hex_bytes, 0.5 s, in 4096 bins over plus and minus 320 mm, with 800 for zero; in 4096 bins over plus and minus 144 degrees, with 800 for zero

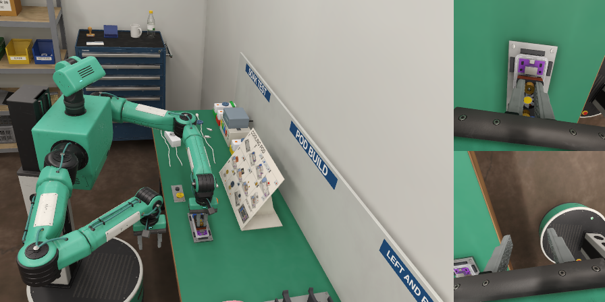R -178 1055 979, 1 100 0, -97 1 -23, 55. L 1 1115 1174, 0 100 0, -98 0 -18, 15. Base. Camera 1167, 5 54 84, 100 -10 0

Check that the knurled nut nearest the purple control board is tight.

8008008008008008007FB7FC8037FE8047FDAD6FFF800800800
